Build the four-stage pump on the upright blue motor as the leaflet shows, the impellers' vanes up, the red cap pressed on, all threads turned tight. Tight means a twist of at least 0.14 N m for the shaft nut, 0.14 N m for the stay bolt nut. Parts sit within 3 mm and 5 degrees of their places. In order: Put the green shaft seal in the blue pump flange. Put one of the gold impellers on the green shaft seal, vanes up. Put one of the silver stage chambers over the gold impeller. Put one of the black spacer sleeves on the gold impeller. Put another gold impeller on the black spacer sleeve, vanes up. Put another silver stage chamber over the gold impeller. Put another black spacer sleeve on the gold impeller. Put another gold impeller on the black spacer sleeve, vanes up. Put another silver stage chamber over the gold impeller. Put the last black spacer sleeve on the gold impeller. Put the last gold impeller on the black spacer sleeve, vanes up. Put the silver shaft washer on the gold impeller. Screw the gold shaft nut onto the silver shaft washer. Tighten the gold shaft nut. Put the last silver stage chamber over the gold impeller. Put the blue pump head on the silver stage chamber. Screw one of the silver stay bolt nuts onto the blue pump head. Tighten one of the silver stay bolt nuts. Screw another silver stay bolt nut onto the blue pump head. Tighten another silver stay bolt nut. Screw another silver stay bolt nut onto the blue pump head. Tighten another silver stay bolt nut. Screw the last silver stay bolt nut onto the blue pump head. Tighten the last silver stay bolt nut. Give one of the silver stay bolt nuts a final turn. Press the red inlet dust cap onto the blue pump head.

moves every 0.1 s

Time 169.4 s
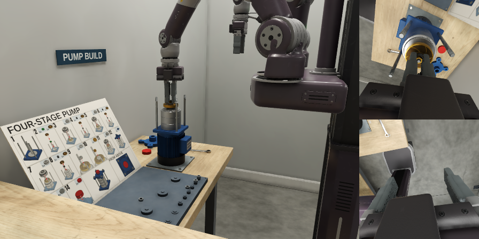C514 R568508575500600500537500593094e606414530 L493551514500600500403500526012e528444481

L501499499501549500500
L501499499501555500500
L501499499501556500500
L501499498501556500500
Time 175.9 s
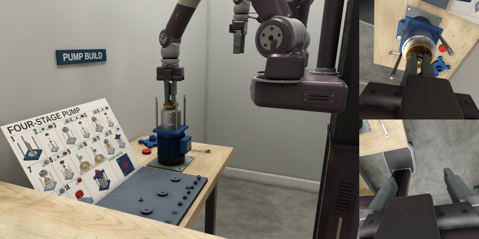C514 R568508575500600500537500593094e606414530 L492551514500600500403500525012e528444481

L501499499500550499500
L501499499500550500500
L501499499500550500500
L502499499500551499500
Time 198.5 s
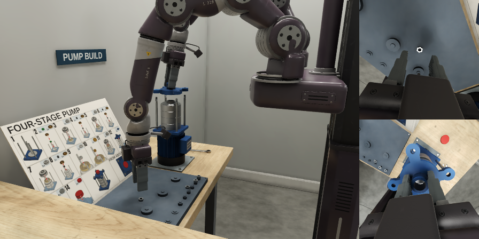C514 R492539513483598493464500593034e555435523 L473597434500600500462500592044e499475437

hold
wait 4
R501504501
R501510501500501500500
R502512501
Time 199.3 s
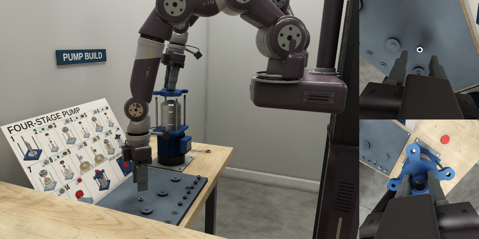C514 R492541513484598493464501593034e554437523 L473597434500600500462500592044e499475437

R502509501
R502510500
R501511500
R501509500
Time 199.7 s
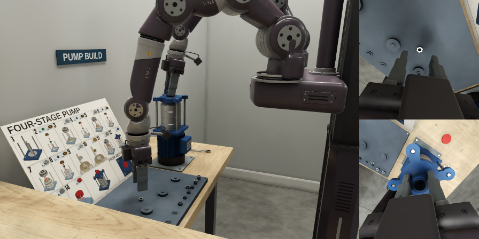C514 R492547513483598493465500593034e551440522 L473597434500600500462500592044e499475437

R502506501
R502503501
hold
hold
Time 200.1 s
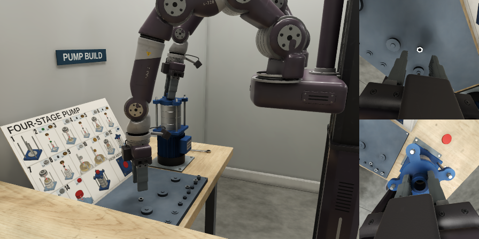C514 R492549513483598493464500593034e551441522 L473597434500600500462500592044e499475437

R502500500500500500511 L501505501500500500477
R502499500 L501512501
R502492500 L501519501500501500500
R502482501 L501523502
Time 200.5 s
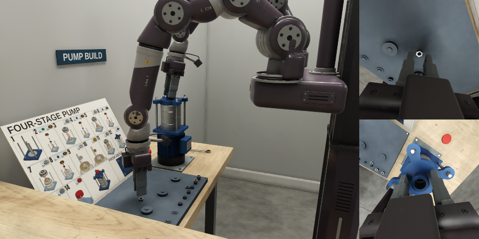C514 R492547513483598493464500593045e551440522 L473604435500600500462500593021e498480437

R503472502 L502519502500501500500
R506467504 L501512501
R520476515500504499500 L501504500
R534489527500509498500
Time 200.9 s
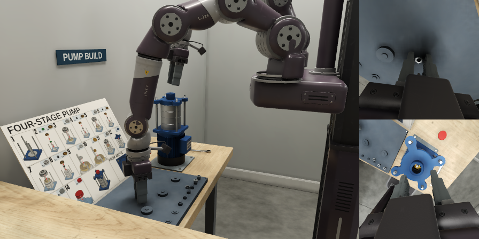C514 R498536518484598494468500595045e559433524 L473609435500600500463500593021e497486437

R542497534500512497500 L501498500
R545500536500512496500
R546502536500512496500
R545501536500513496500
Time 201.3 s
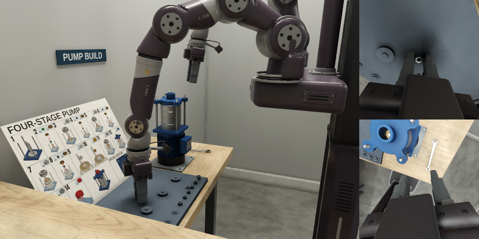C514 R514536531487599496483502599045e569426530 L473609435500600500463500593021e497486437

R545501536500513496500
R546501536501513496500
R546501536501513496500
R546501536501513496500
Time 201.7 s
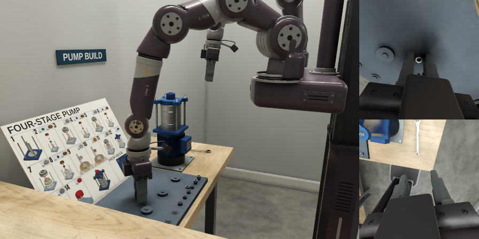C514 R532536546491600498502502600045e579422536 L473609435500600500463500593021e497486437

R546501536501512496500
R546501536501512496500
R546501536501513496500
R545501535501513496500
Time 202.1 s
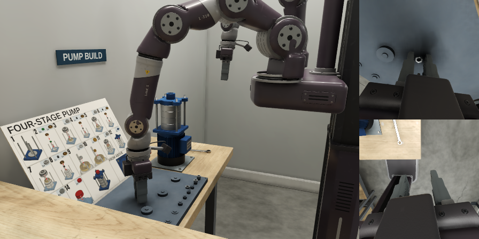C514 R551536561495600499521502598045e588420541 L473609435500600500463500593021e497486437

R542500532501512496500
R537500528500510496500
R527500520501507497500
R517500513501505498500
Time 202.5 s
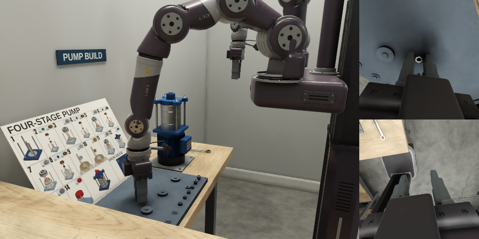C514 R567537574499600499535501593045e593420545 L473609435500600500463500593021e497486437

R508500506
hold
R501500501
hold
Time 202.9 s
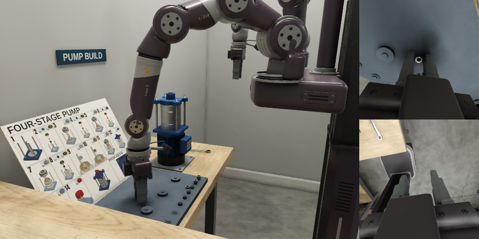C514 R567537575500600500537501593045e593420546 L473609435500600500463500593021e497486437

L501499500500500500487
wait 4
L501499500500500500496
hold
hold
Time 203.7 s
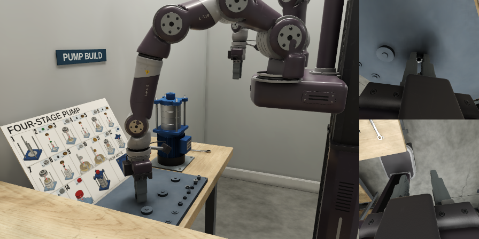C514 R567537575500600500537500593045e593420546 L473609435500600500463500593012e497486437

L500490500
L501480501500499500500
L504466508500494500500
R502499500 L508456516500488500500
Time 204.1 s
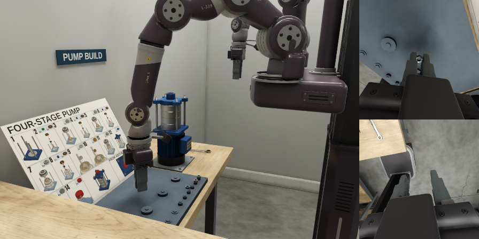C514 R567537575500600500537500593045e593420546 L474598437499600500457500590012e498478438

L512453526500482500500
L514455533500478499500
L515457536500477499500
L516458537501476499500
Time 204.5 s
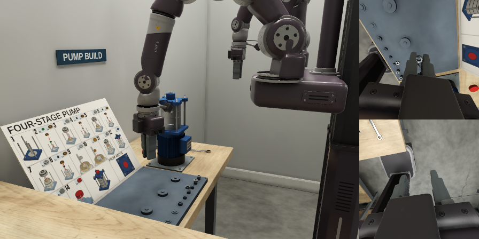C514 R568537575500600500537500593045e593420546 L479579451499600499431500573012e506460447

L516458536501476499500
L516457536500476499500
L515457536500476499500
L515457537501476499500
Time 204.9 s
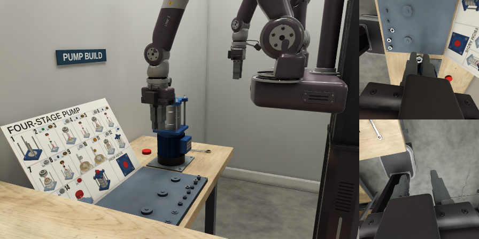C514 R568537575500600500537500593045e593420546 L485561467499600499410500544012e517445456

L515457537501476499500
L516458536500476499500
L516459538500477499500
L517462540500477499500
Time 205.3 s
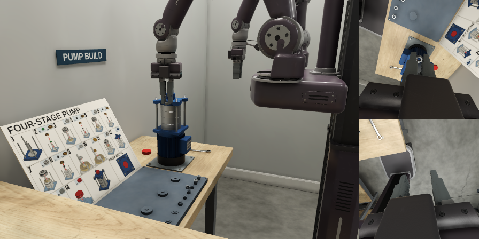C514 R568537575500600500537500593045e593420546 L491545481499600499401499515012e530434462

L519471544501476499500
L521481549501476499500
L521490552500476500500
L521495552500477500500
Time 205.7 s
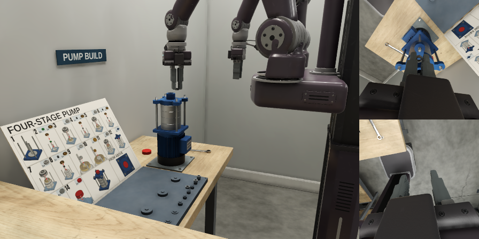C514 R568537575500600500537500593045e593420546 L500536504499600499403499475012e537431469

L521498549501480500500
L518499543501485500500
L512504528501492500500
L507508513
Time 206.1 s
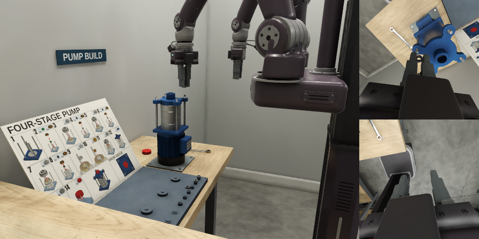C514 R568537575500600500537500593045e593420546 L506537519499600499409499458012e539435478

L503506504
hold
hold
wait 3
L500500498
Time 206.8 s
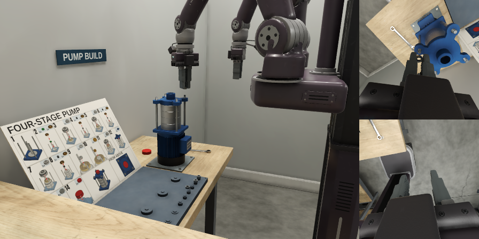C514 R568537575500600500537500593045e593420546 L506538520500600500409500458012e539436479

L500500497
hold
hold
hold
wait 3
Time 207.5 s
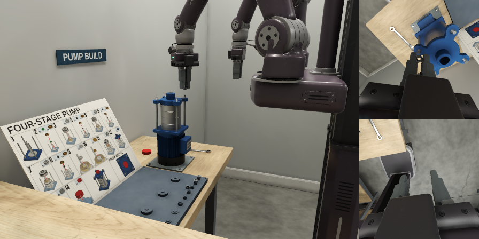C514 R568537575500600500537500593045e593420546 L506539520500600500409500458012e539436479

L501506499
L500512500
L500513500
L500512499
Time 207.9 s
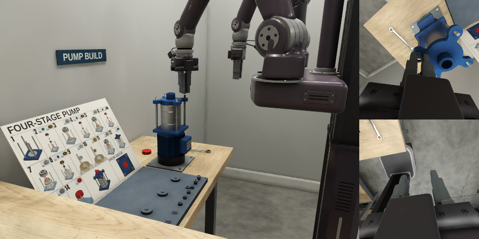C514 R568537575500600500537500593045e593420546 L506543520500600500409500458012e537438481

L501510498
L501507498
L501504499
hold
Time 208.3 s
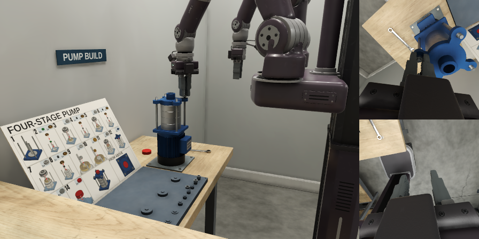C514 R568537575500600500537500593045e593420546 L506546520499600500409500458012e536439482

hold
hold
L500501499500512499490
L500501499500526499500
L500501499500539500500
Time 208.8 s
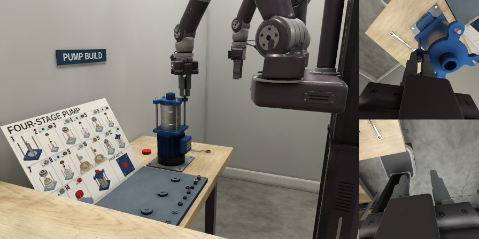C514 R568537575500600500537500593045e593420546 L506546520500600500403500475012e536440482

L500501499501548500500
L500501499501553499500
L500501499501554500500
L500501499501554500500
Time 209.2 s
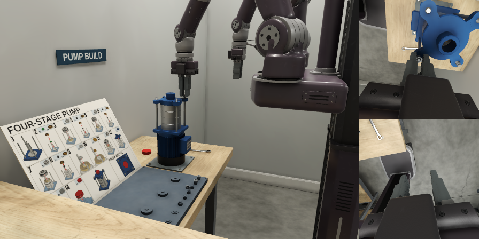C514 R568537575500600500537500593045e593420546 L506546520500600500408500539012e536439482

L500501499500554499500
L500501499500554500500
L500501499501554500500
L500501499501554500500
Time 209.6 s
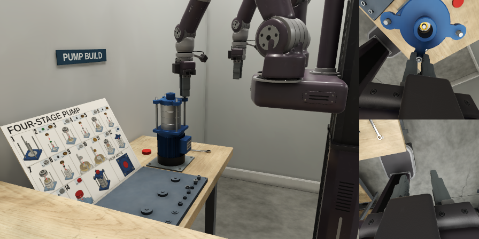C514 R568537575500600500537500593045e593420546 L506546520500600500464500593012e536439482

L500501499500554500500
L500501499500554500500
L500501499500554499500
L500500499500554499500
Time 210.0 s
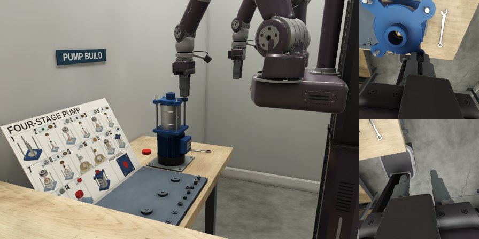C514 R568537575500600500537500593045e593420546 L506546520500600500550500587012e536440482

L500500499501554500500
L500500499501554500500
L500500499501554500500
L500500499501554500500
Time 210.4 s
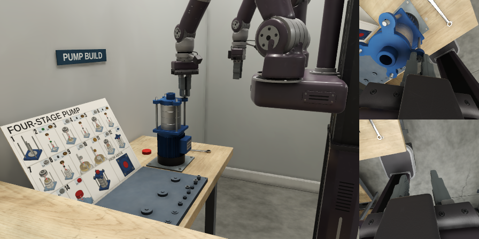C514 R568537575500600500537500593045e593420546 L506546520500600500594500534012e536439482

L500500499501553500500
L500500499500553500500
L500500499500553500500
L500500499500554499500
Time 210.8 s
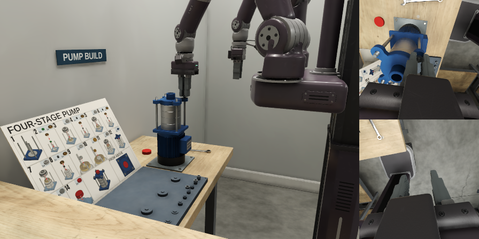C514 R568537575500600500537500593045e593420546 L506546520500600500585500448012e536439482

L500500499500554499500
L500500499501553500500
L500500499501553500500
L500500499501553500500
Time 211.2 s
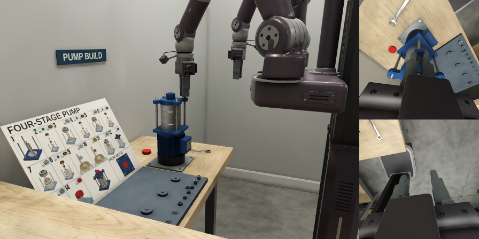C514 R568537575500600500537500593045e593420546 L506546520500600500532500405012e536440482

L500500499501553500500
L500500499501554500500
L500500499501550500500
L500500499500531500500
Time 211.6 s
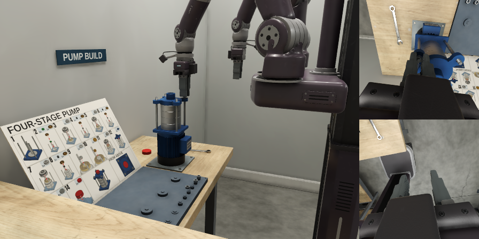C514 R568537575500600500537500593045e593420546 L506546520500600500455500411012e536440482

L500500499500511500500
hold
hold
L500500499500499500510
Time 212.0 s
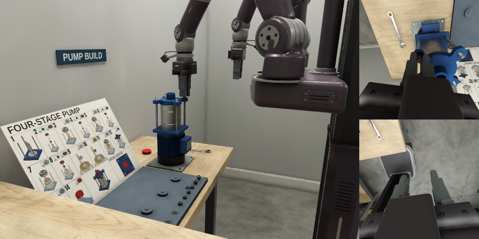C514 R568537575500600500537500593045e593420546 L506546520500600500439500421012e536440482

L500500499500496500508
L501499499500487500500
L501499499500477500500
L501499499500462500500
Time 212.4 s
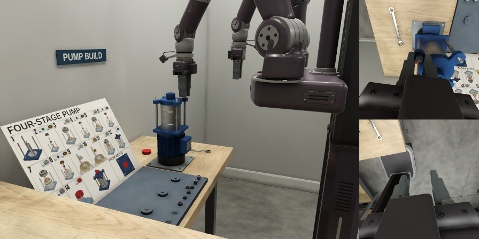C514 R568537575500600500537500593045e593420546 L506546520500600500450500413020e536440482

L501499498500450500500
L501499498500445500500
L501499499500444500500
L500499499499444501500
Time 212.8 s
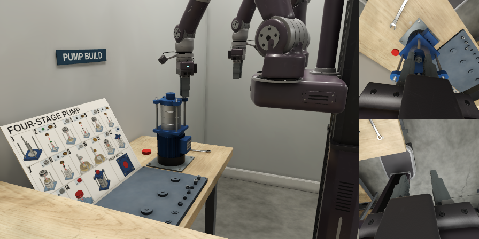C514 R568537575500600500537500593045e593420546 L506546520500600500531500405020e536440482

L500499499499444500500
L501500499500444500500
L501500499500444500500
L501499499499444500500
